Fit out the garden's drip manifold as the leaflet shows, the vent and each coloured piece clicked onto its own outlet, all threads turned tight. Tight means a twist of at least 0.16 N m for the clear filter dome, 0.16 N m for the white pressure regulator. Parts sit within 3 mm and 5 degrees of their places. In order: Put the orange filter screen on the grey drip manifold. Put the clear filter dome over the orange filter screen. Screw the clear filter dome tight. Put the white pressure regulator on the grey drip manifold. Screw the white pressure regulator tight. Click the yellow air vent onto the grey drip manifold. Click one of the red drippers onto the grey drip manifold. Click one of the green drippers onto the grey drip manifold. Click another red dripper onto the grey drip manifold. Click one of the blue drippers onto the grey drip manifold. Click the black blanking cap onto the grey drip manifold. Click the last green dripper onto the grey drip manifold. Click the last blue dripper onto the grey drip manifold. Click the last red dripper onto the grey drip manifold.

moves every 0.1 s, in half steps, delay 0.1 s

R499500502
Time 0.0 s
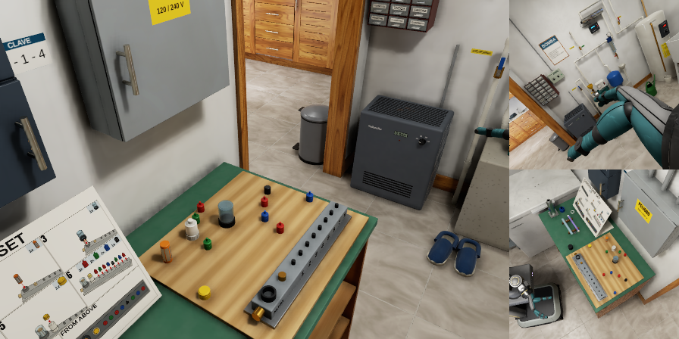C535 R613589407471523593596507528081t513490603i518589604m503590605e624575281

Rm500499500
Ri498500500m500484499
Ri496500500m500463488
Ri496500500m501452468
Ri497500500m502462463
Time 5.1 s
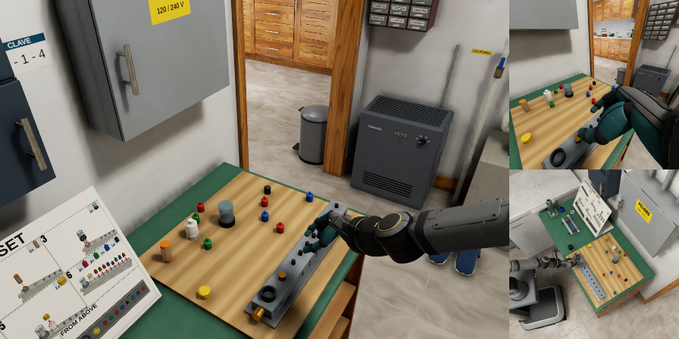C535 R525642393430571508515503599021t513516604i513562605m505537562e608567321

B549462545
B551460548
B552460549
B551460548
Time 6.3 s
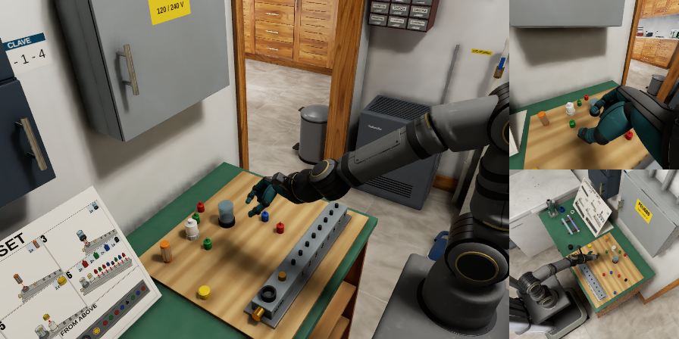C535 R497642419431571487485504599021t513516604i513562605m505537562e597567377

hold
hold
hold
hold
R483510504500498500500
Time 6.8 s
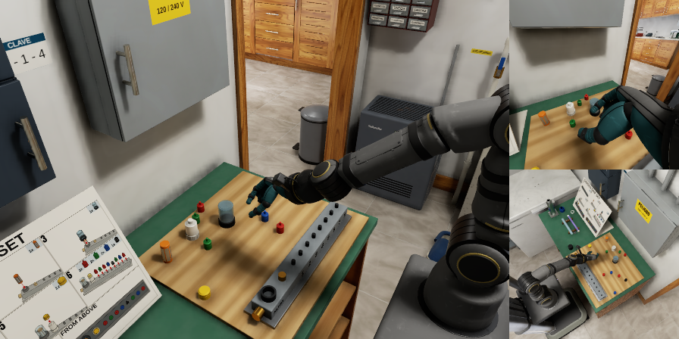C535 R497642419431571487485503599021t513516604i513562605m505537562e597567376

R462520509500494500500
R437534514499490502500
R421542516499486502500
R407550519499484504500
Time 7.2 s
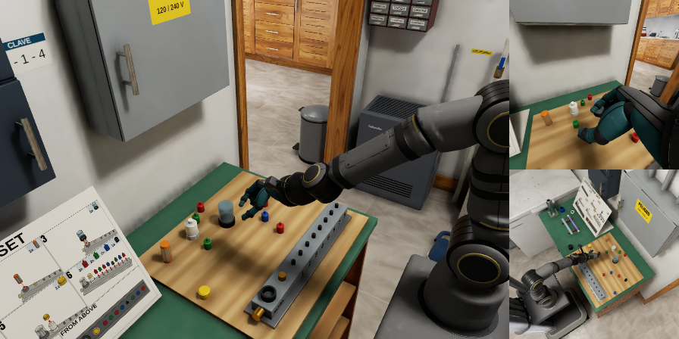C535 R491645420431571485482503598021t513516604i513562605m505537562e591568380

R398554520499482504500
R395556521499482504500
R396556519499482504500
R402552520499484504500
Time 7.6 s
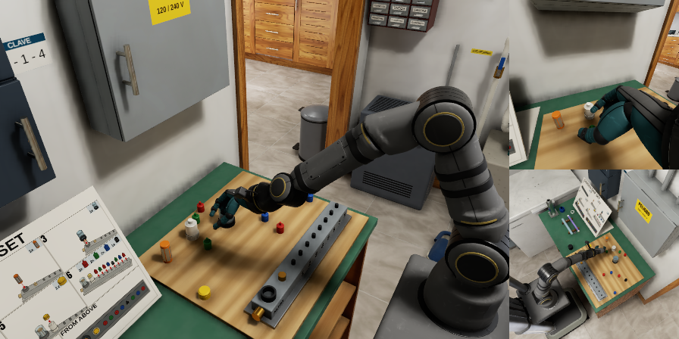C535 R473655423432570477471504596021t513516604i513562605m505537562e573575392

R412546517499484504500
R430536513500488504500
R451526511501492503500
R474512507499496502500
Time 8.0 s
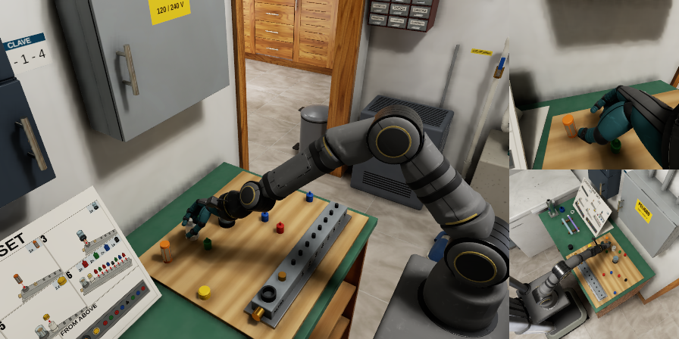C535 R457664426434569470461504592021t513516604i513562605m505537562e561587401

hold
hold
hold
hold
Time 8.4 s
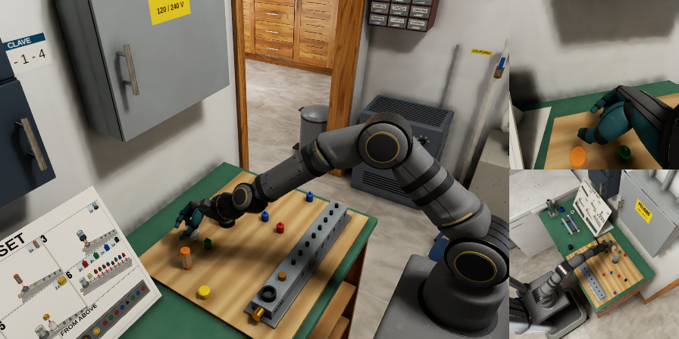C535 R453666427434568468460504591021t513516604i513562605m505537562e559590402

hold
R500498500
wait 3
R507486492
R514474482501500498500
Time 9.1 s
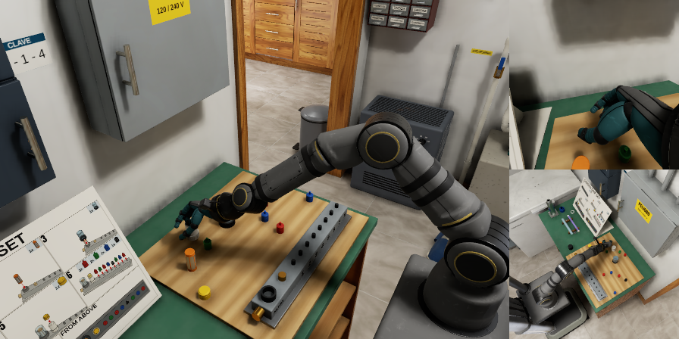C535 R453666426434568468460504591021t513516604i513562605m505537562e559590402

R525478463501498496500
R535494449502498494500
R534510453501498496500
R524520466
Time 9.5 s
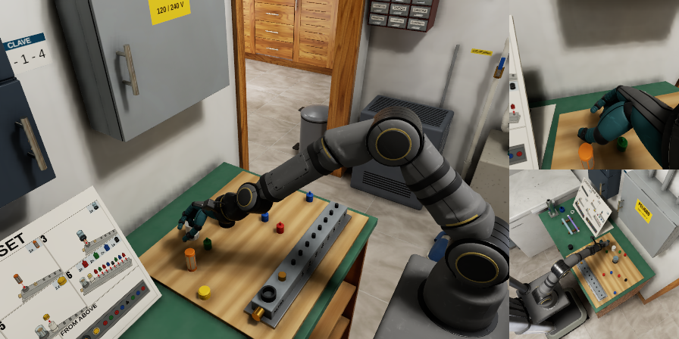C535 R457663420436570468459504591021t513516604i513562605m505537562e562585398

R513528484501498498500
R507534492
R503534497
R503534499
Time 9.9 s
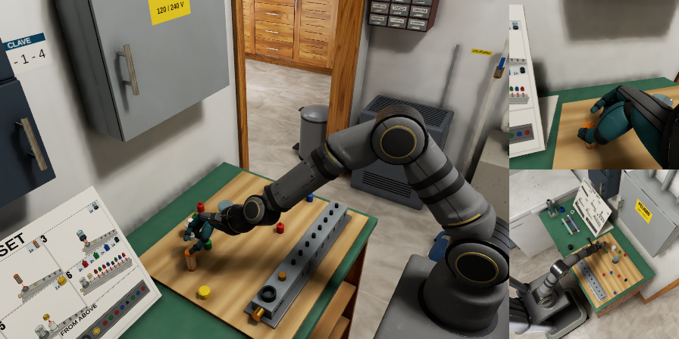C535 R460668416437571468458503591021t513516604i513562605m505537562e562585398

R500532500
R500528500
R499518502
hold
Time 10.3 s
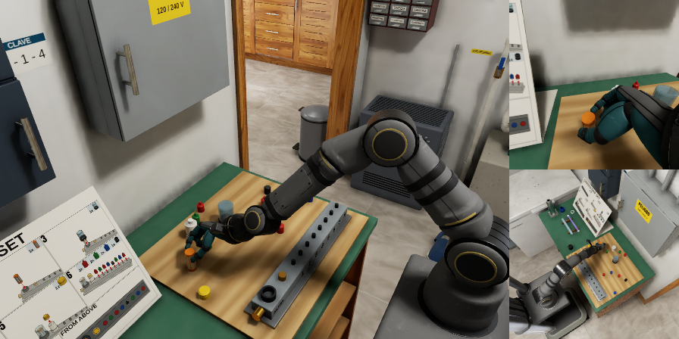C535 R460674415437571468458504591021t513516604i513562605m505537562e560588401

hold
R502498501
hold
Rt500502500i500498500
Rt500505500i500496500
hold
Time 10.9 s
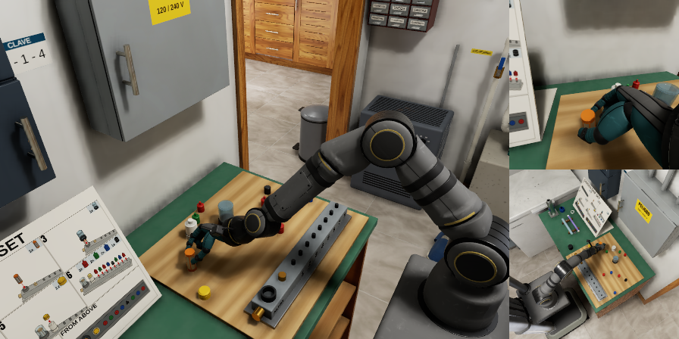C535 R461675415437571468458504591020t513517604i513562605m505537562e559589401

Rt500504500i500496500
Rt500503500i500496500
Rt500503500
Rt500503500i500496500
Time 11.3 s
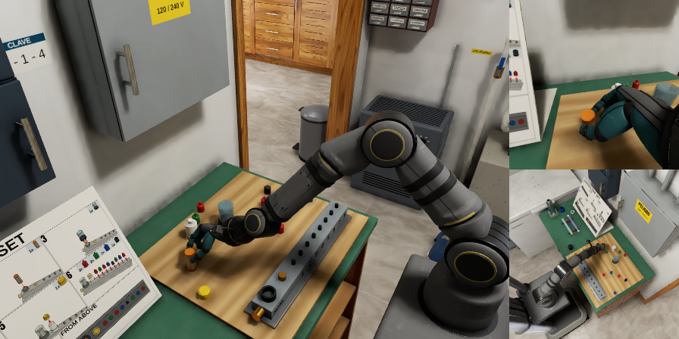C535 R461675415437571468458504591013t513522604i513557605m505537562e559589401

Rt500504500i500496500
Rt500499500i499500500
Rt500503499i500497499m500500499
Rt500508498i501493498m500500497
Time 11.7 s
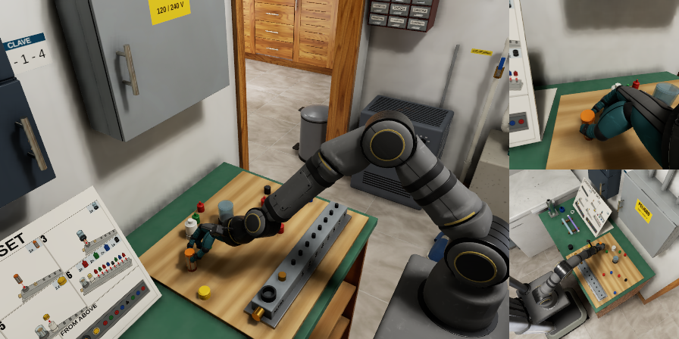C535 R461675415437571468458504591012t513522605i513556605m505537562e559589401

Rt500511497i501490497
R502496501m500500497
R504480500500498500500i501490497m500500497
R513462494500494500500
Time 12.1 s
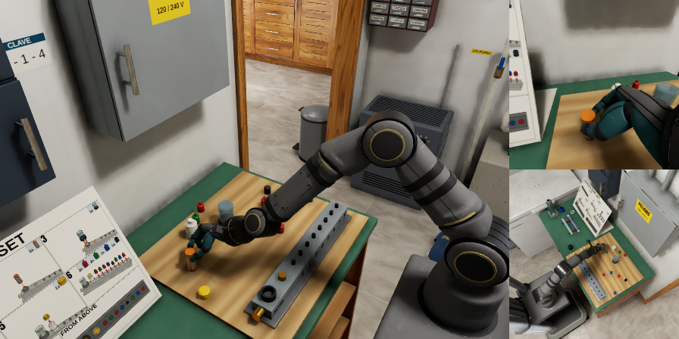C535 R461675415437571468458504591009t513524604i513555605m505537559e560589401

R538454479500484500500m500500497
R564456463500472500500
R583462453500462500500
R590468447500456500500m500500498
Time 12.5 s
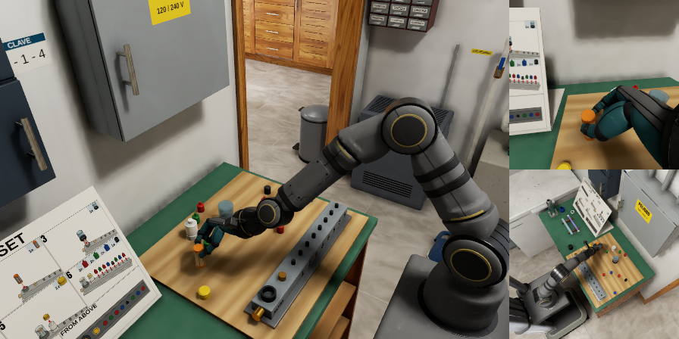C535 R469667410441571461448503585009t513524604i513555605m506537556e567583402

R593472444498454499500
R594472442498454499500
R594472442498454499500m500501498
R591470443498454499500
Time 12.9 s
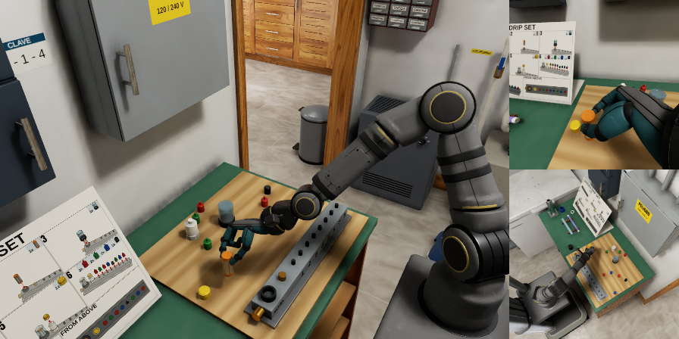C535 R486662399454571446426504568009t513524604i513555605m506537554e586579410

R588470446497456501500
R579474452499460502500
R560488463499468502500
R537502476499478502500
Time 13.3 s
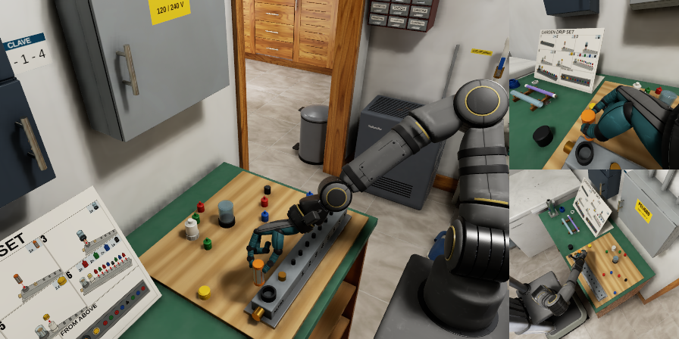C535 R503657389470571437411503546010t513524604i513555605m506538553e605583419

R518508488
R508504497498496499500
hold
hold
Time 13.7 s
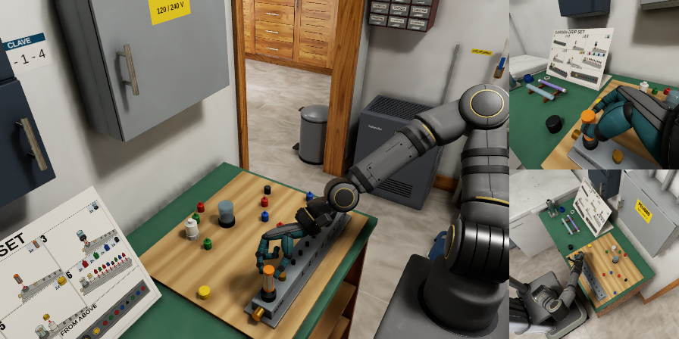C535 R506658386474571434408503540010t513524604i513555605m506538553e610588423

hold
R497508501
R497514501
R499516502
R499514502
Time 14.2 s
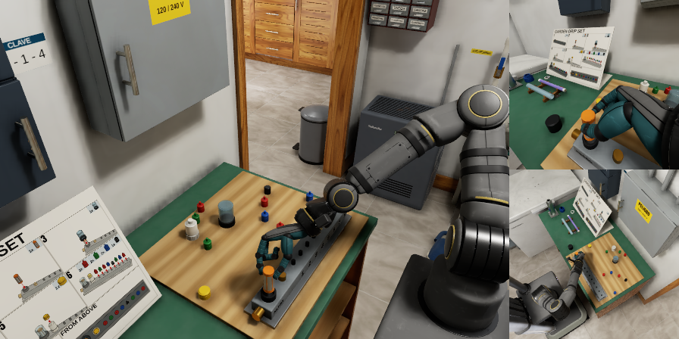C535 R506659386474571434408503540010t513524604i513555605m506538553e610588423

R499514502
R499512502
R499508502
hold
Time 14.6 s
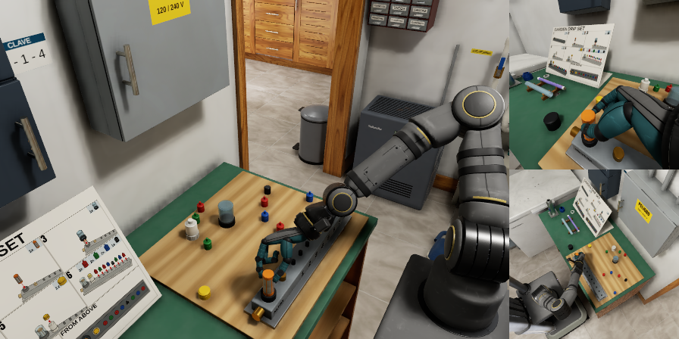C535 R506662387474571434408503540010t513524604i513555605m506538553e608589424

hold
hold
R500506500
R500512500
R500516500
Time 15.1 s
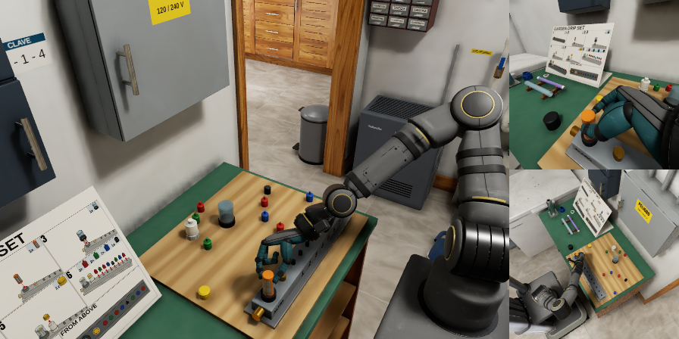C535 R506663387474571434408503540010t513524604i513555605m506538553e608589425

R499514502
hold
hold
R500502500
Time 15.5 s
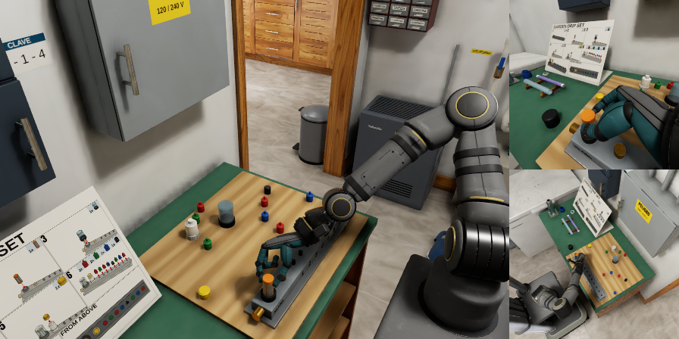C535 R506665387474571434408503540010t513524604i513554605m506538553e606590425

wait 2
Rt500507498i501493498
Rt500502500i500498500
Rt500499500i500501500
Rt500499500i500501500
Rt500498500i500502500
Rt500498500i500502500
Rt500495500i500505500m500500501
Rt500495500i500505500m500499504
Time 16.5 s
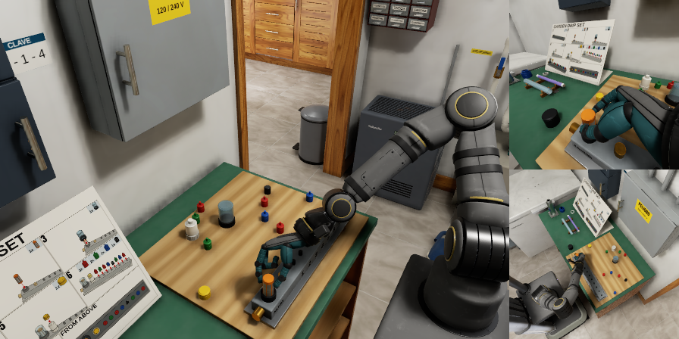C535 R506665387474571434408503540014t513521604i513557605m506538553e606590425

Rm500498506
Rt500497500m500499506
Ri500501500m500500505
Rm500500504
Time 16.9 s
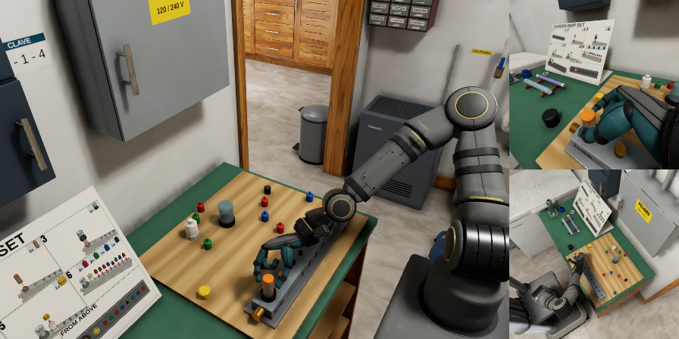C535 R506665387474571434408503540020t513517604i512562605m506536559e606590425

hold
hold
R508496512506500496500
R519494523514500492500
R528492539525498491500
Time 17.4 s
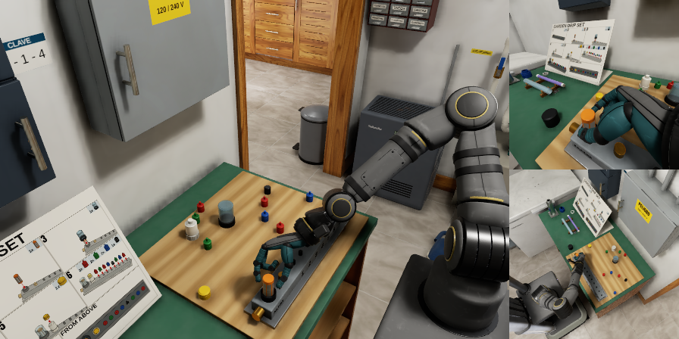C535 R506665387474571435408504540021t513516604i512562605m506536562e607589425

R531490553533498487500
R522488571538498485500
R505488586538500485500
R481490598537498487500
